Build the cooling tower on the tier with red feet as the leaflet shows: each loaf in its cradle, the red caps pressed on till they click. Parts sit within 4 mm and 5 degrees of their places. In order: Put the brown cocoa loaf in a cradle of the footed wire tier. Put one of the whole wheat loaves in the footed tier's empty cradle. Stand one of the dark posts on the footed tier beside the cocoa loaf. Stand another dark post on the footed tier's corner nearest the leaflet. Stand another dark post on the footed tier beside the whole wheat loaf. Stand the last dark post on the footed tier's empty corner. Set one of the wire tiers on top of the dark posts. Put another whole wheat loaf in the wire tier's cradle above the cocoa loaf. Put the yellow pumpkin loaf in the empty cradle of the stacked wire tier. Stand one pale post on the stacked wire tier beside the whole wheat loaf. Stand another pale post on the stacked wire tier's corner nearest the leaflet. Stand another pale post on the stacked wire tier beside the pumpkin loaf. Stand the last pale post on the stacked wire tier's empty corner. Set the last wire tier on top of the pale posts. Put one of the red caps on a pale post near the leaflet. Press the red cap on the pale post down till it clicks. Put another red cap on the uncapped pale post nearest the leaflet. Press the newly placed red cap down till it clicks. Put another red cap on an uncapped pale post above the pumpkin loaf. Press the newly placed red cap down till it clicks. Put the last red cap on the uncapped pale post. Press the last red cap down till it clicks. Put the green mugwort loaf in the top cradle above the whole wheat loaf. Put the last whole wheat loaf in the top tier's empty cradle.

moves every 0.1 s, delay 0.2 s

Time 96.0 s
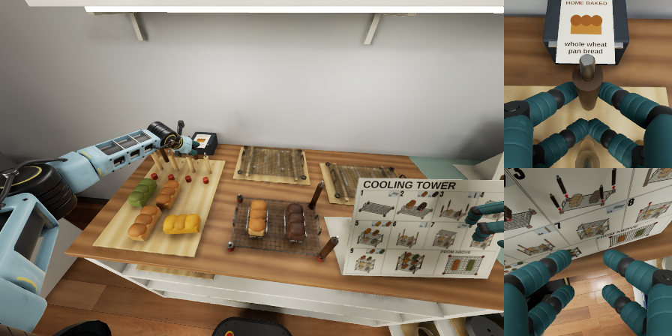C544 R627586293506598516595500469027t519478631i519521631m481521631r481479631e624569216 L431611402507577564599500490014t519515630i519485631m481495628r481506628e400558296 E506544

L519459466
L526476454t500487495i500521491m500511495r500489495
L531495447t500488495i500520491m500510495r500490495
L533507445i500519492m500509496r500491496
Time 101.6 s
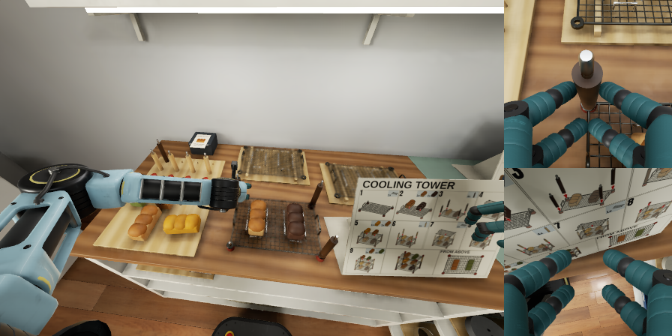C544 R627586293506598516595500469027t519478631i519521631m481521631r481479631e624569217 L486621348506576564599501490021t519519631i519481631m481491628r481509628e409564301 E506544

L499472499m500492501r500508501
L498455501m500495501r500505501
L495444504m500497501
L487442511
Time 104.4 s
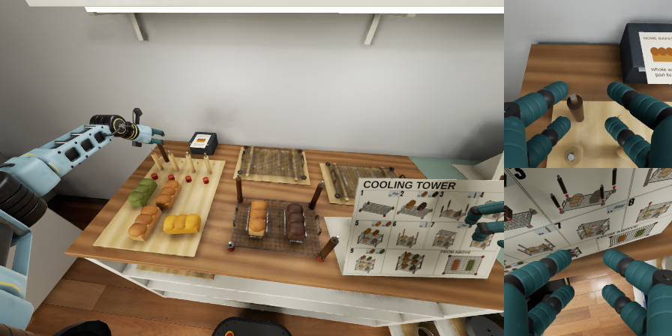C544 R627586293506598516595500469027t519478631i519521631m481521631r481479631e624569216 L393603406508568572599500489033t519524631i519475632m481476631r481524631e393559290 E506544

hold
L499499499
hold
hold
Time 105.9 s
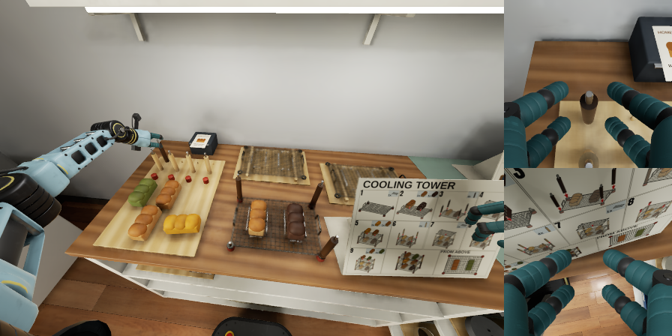C544 R627586293506598516595500469027t519478631i519521631m481521631r481479631e624569217 L391613407508568573599500489033t519524631i519475632m481476631r481524631e396563292 E506544

L501528498
L500515498
hold
hold
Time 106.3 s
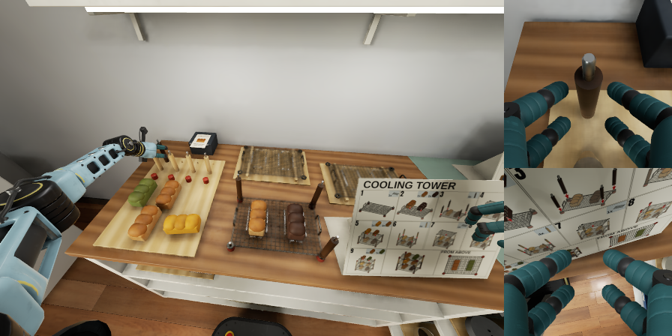C544 R627586293506598516595500469027t519478631i519521631m481521631r481479631e624569216 L391624407508568573599500489033t519524631i519475632m481476631r481524631e399568293 E506544

hold
Lt500494500i500507499m500506500r500494500
Lt500497500i500504499m500502500r500498500
Lt500494499i500511497m500510498r500490498
Lt500495500i500505500m500505500r500495500
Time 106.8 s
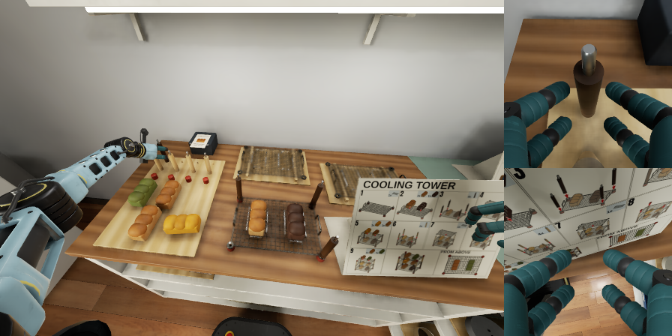C544 R627586293506598516595500469027t519478631i519521631m481521631r481479631e624569216 L391625407508568573599500489025t519521631i519479631m481479631r481521631e399569293 E506544

hold
Lt500501501i500497501m500503501r500497501
Lt500499500i500501500m500502500r500498500
Lt500494498i500509497m500508497r500492497
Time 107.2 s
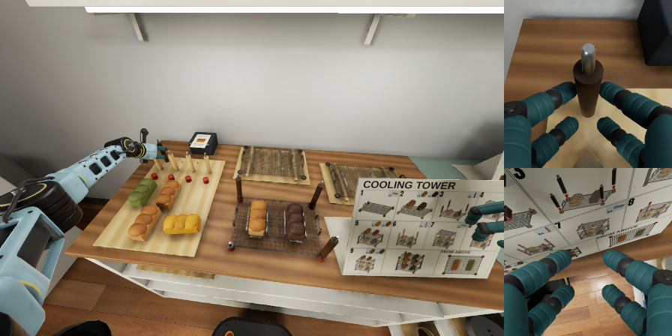C544 R627586293506598516595500469027t519478631i519521631m481521631r481479631e624569216 L391625407508568573599500489019t519517631i519482631m481484631r481516631e399569293 E506544

Lt500487495i500519493m500516493r500484493
Lt500485493i500523489m500520490r500480490
L500497498t500486494i500522490m500514493r500486493
L500485499t500486494i500522490m500512494r500488494
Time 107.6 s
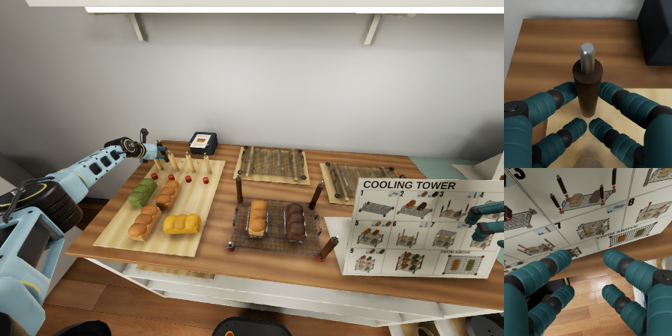C544 R627586293506598516595500469027t519478631i519521631m481521631r481479631e624569216 L391625407508568573599500489014t519515630i519484631m481494627r481506627e399569293 E506544

L500470499t500486495
L500452499
L501439498
L504432495
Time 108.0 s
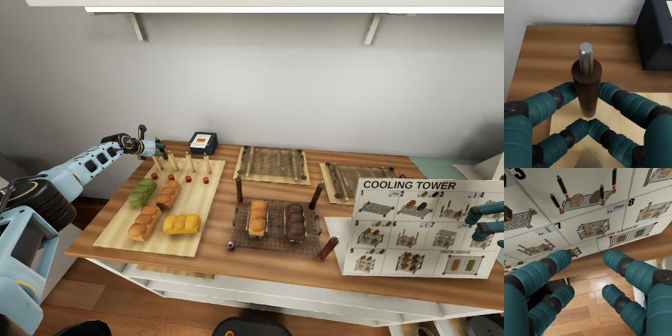C544 R627586293506598516595500469027t519478631i519521631m481521631r481479631e624569216 L391616407508568573599500490014t519514630i519485630m481494627r481506627e397565292 E506544

L508433490
L515444481500503500500
L522458474500507500500
L526474470500514500500
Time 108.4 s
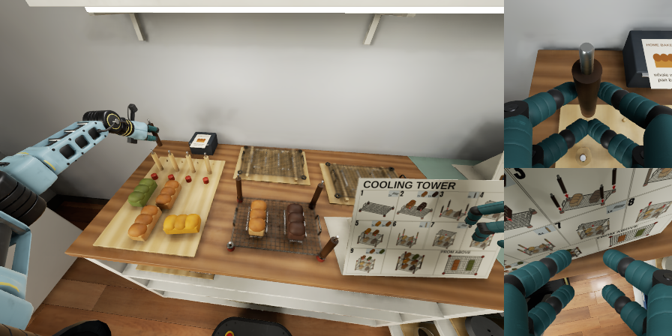C544 R627586293506598516595500469027t519478631i519521631m481521631r481479631e624569216 L394594405508568573599500489014t519514630i519485630m481494627r481506627e390556287 E506544

L528488468499519499500
L533499462499523499500
L539506456499524499500
L543510451500525499500
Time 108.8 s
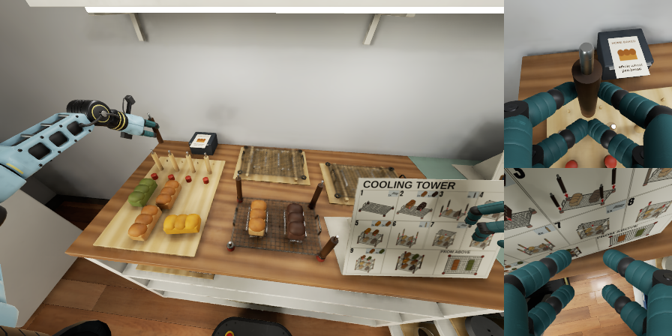C544 R627586293506598516595500469027t519478631i519521631m481521631r481479631e624569217 L404588394521568570596501471014t519514630i519485630m481494627r481506627e384554279 E506544

L545511449500525499500
L546512449499525499500
L547512449499525499500
L547512449499525499500
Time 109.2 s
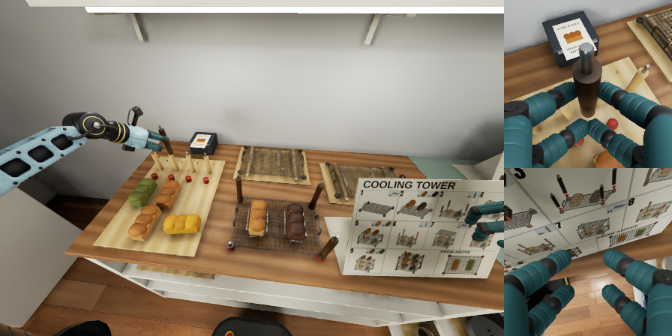C544 R627586293506598516595500469027t519478631i519521631m481521631r481479631e625569217 L419591377540568562584501445014t519514630i519485630m481494627r481506627e378555269 E506544

L547512449499525499500
L547512449499525500500
L547512449499526500500
L546512449499525499500
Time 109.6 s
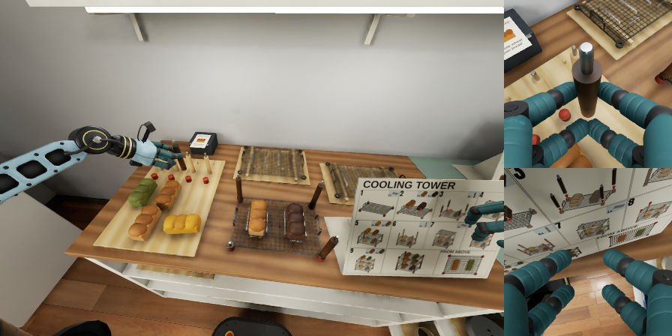C544 R627586293506598516595500469027t519478631i519521631m481521631r481479631e625569217 L436596359555568548565501424014t519514630i519485630m481494627r481506627e376555262 E506544

L546512449499525499500
L546512449500525499500
L547511449500525499500
L547511449499525499500
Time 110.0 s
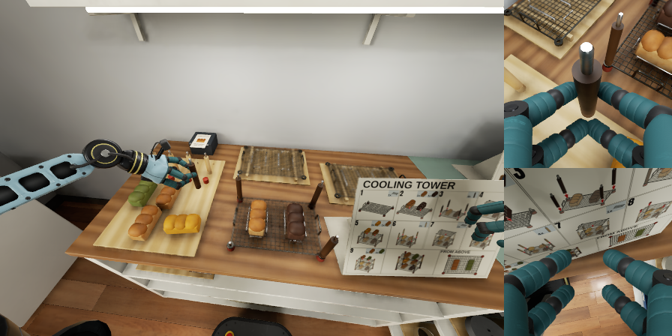C544 R627586293506598516595500469027t519478631i519521631m481521631r481479631e624569217 L452600342567569530540501408014t519514630i519485630m481494627r481506627e375555260 E506544

L547511450499525499500e504503514
L547512450499525500500e505503518
L545512452500524500500
L537512460500521500500
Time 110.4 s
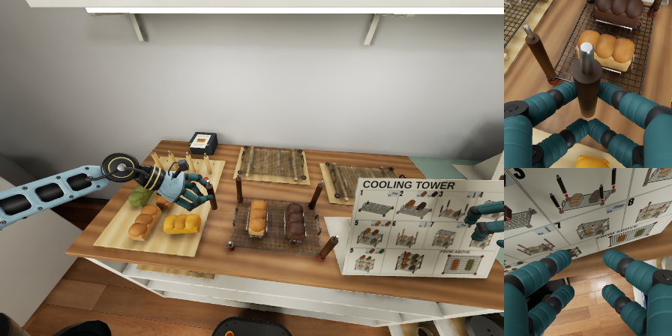C544 R627586293506598516595500469027t519478631i519521631m481521631r481479631e624569217 L468604324572568509512500401014t519514630i519485630m481494627r481506627e376557264 E506544

L527514470499517499500
L517518480499510499500
L511521486
L505518492
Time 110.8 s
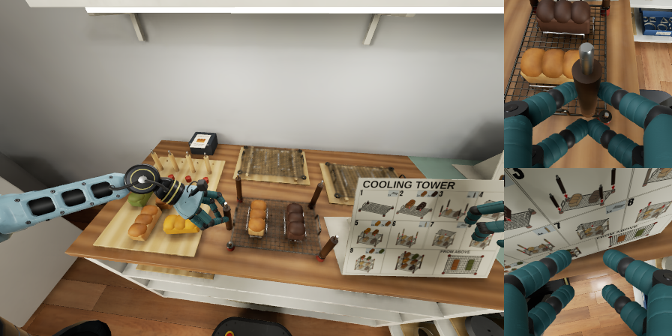C544 R627586293506598516595500469027t519478631i519521631m481521631r481479631e624569217 L479609313573568493491500400014t519514630i519485630m481494627r481506627e379559270 E506544

L502513496
L500507498
hold
hold
